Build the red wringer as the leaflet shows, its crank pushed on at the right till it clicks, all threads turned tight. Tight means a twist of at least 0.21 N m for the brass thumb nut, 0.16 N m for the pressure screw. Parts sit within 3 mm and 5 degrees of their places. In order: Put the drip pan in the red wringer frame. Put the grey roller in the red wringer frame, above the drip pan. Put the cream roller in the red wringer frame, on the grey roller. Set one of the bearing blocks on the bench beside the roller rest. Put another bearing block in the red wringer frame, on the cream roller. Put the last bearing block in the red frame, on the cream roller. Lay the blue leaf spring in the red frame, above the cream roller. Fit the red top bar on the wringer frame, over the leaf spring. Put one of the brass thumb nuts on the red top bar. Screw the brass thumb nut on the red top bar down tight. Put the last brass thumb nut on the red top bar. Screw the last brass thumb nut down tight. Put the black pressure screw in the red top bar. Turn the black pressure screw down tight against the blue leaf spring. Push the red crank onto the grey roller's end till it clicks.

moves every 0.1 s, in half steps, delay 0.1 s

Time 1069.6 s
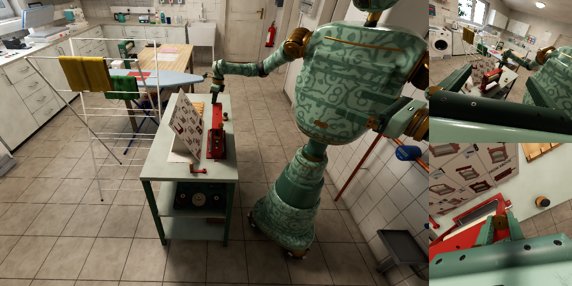C540 R499654529485599505528500596027e573611554 L586562366442507581581490558110e679590343

hold
R500500500500500500513
hold
hold
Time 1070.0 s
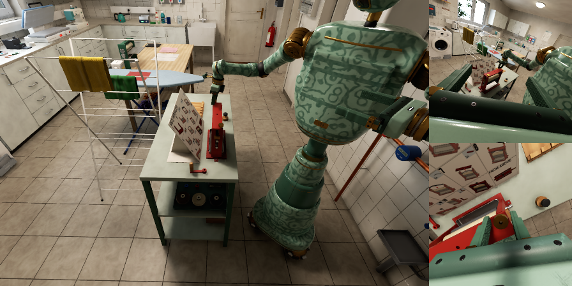C540 R499654529485599505528500596040e573611554 L586562366442507581581490558110e679590343

hold
R501500501499500499500
R503498500497500492500
R504496498495500485500
R506496500495500482500
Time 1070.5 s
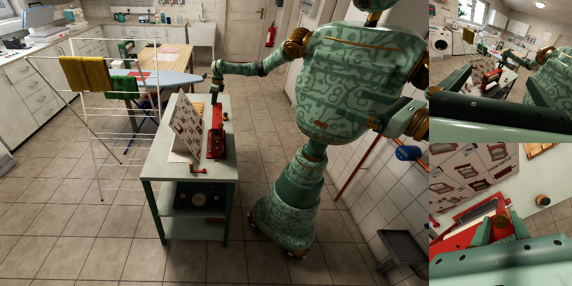C540 R499654529489599503528500596040e572610555 L586562366442507581581490558110e679590343

R506496500495494482500
R503496500497456486500
R500498500498416493500e493506493
R500500500499398499500
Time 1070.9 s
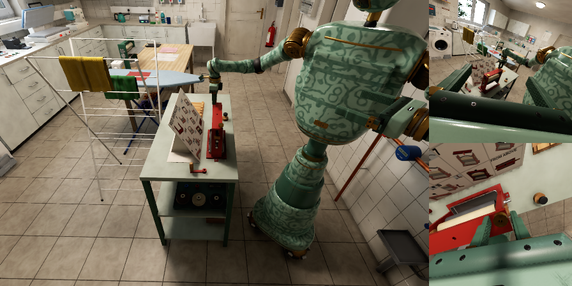C540 R500653529500600500506500600040e567606556 L586562366442507581581490558110e679590343

R501500499499396501500
R501500499499394501500e504516487
R500500500499400499500
R501500501499438499500
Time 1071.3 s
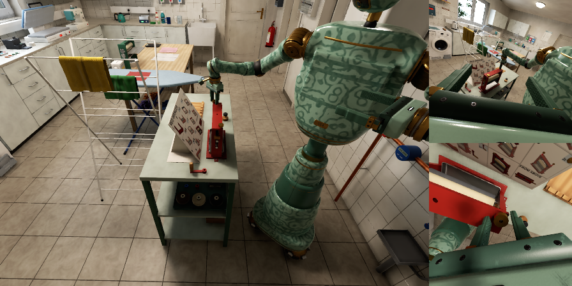C540 R500653528500600500435500576040e567609554 L586562366442507581581490558110e679590343

R501500501500476500500
hold
R500498500
R500498500500502500460
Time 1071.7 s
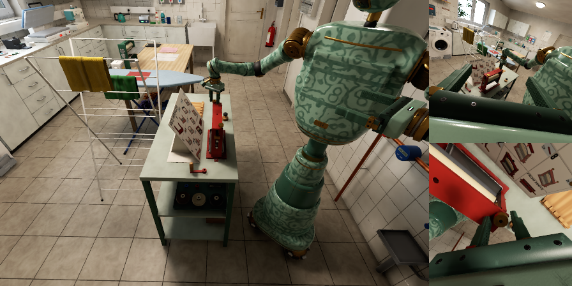C540 R500653529500600500422500562040e568610553 L586562366442507581581490558110e679590343

hold
hold
hold
R501500499500508500500
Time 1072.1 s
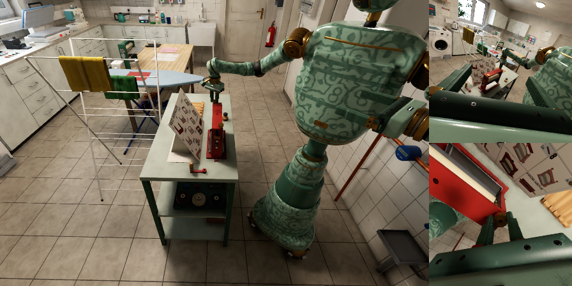C540 R500653529500600500422500563025e567610553 L586562366442507581581490558110e679590343

R501500499500544500500e500500500
R501500499500584500500
R503500500501604501500
R501500501501606501500e499488510
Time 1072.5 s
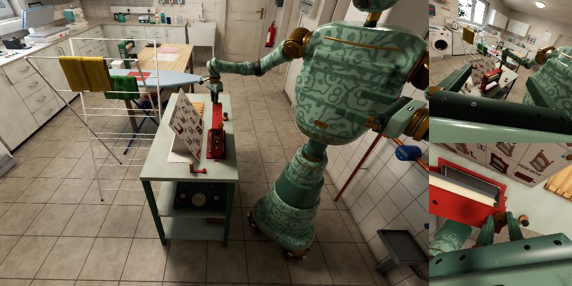C540 R500653529500600500454500589025e567609554 L586562366442507581581490558110e679590343

R501500501503608500500
R501500501503608500500e497490509
R501500501503608500500
R501500501503608500500
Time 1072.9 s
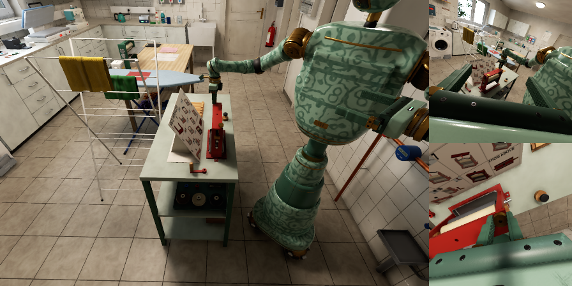C540 R500653529500600499531501595025e567607556 L586562366442507581581490558110e679590343

R501500501503608500500e497486509
R501500501503608500500
R501500501503606500500
R501500501503606500500e496486507
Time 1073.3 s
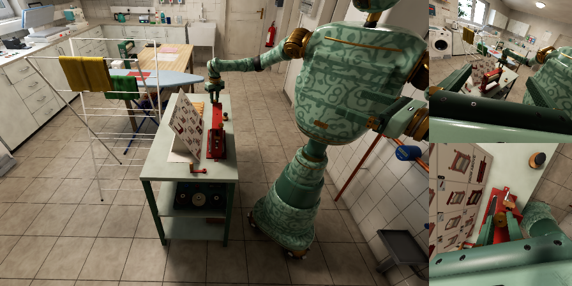C540 R500653528499600499589501545025e567604558 L586562366442507581581490558110e679590343

R501500501503608500500
R501500501501608499500
R501500501501608499500e494486506
R501500501501608499500
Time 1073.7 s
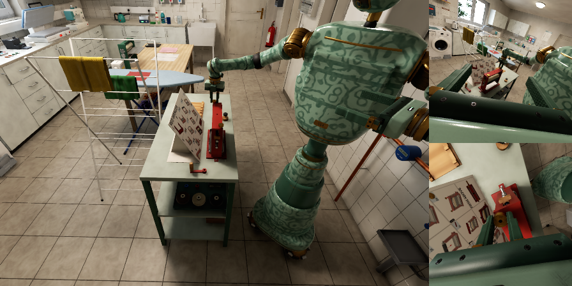C540 R500653528499600500595501468025e566601560 L586562366442507581581490558110e679590343

R501500501501608499500
R500500503501608499500
R500500503501608499500e494488506
R500500503503608500500
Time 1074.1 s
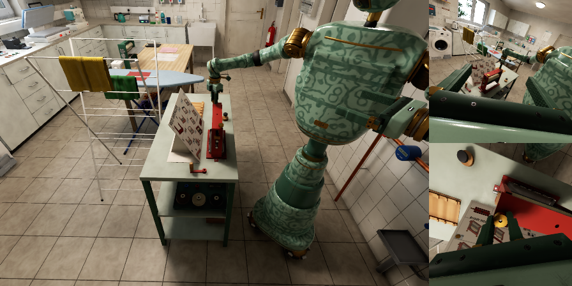C540 R500653528500600500543500410025e565597561 L586562366442507581581490558110e679590343

R500500503503608500500
R500500503503608500500
R500500503503608500500e494488503
R502500504503608500500
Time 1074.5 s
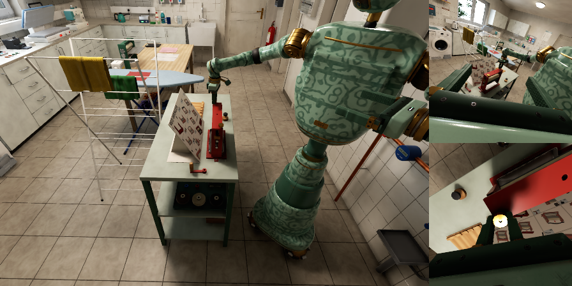C540 R500653528500600500466500406025e564594562 L586562366442507581581490558110e679590343

R502500504503608500500
R502500504503606500500
R500500506503606500500e494488503
R500500506503600500500
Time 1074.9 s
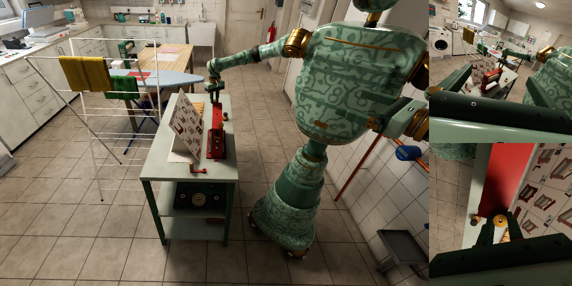C540 R500653528500600499409499458025e564592563 L586562366442507581581490558110e679590343

R500500506503564500500
R500500506503524500500
hold
hold
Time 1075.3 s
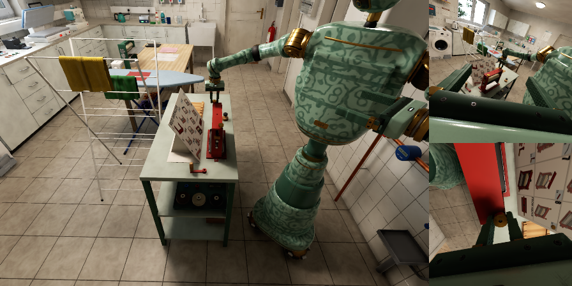C540 R500653528500600499400500496025e563590564 L586562366442507581581490558110e679590343

R500500506501500499515
hold
hold
hold
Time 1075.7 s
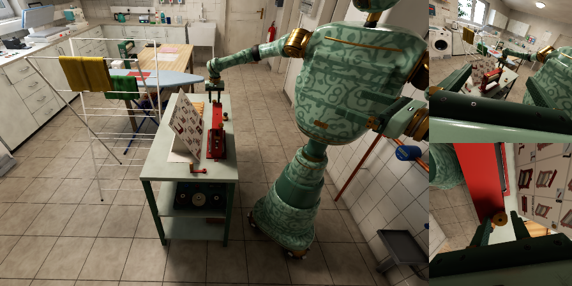C540 R500654529500600499400500496040e563590564 L586562366442507581581490558110e679590343

R501498499503492500500
R501498499500456500500
R501500499500416500500
R500500500500398500500e506518494
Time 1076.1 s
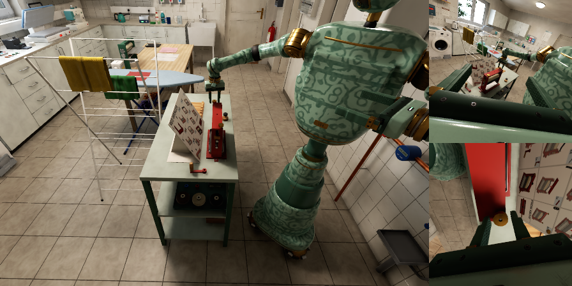C540 R500653528500600500403500475040e563590564 L586562366442507581581490558110e679590343

R500500500499394499500
R501500499499394499500
R500500497499394499500
R500498500500394500500e503514494
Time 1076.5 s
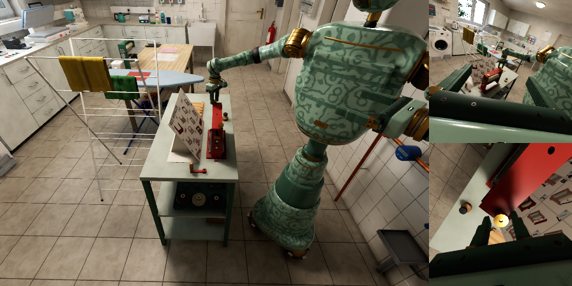C540 R500654528500600500449500414040e564593563 L586562366442507581581490558110e679590343

R500498500500392500500
R501500499499394499500
R501500499499394499500e504516493
R500500500499394499500
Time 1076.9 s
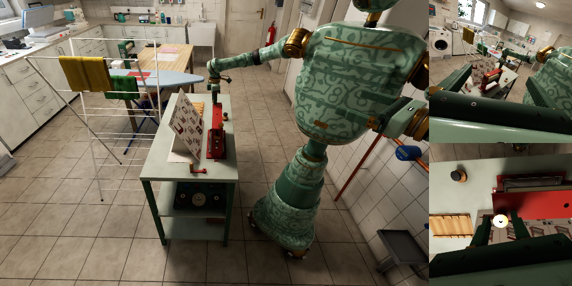C540 R500653528500600500525500403040e565596562 L586562366442507581581490558110e679590343

R500500500500394500500
R500500500500394500500e504514493
R501500499499394499500
R501500499499394499500
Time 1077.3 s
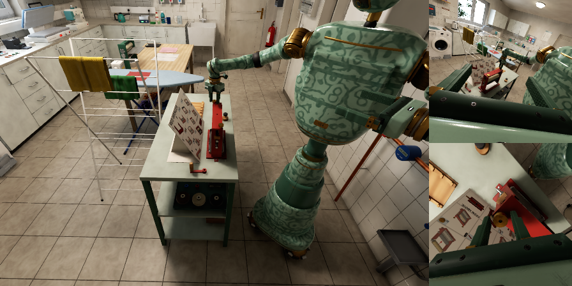C540 R500653528500600500586500450040e565599560 L586562366442507581581490558110e679590343

R500498500500394500500e504516493
R500498500499394501500
R500500500499394499500
R501500501499394499500e503514491
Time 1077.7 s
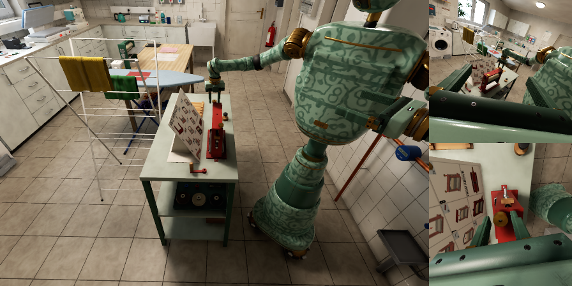C540 R500653528500600500597500525040e566602559 L586562366442507581581490558110e679590343

R500500500500394500500
R501500499499394501500
R501498499499394499500e504514490
R500498500499394499500
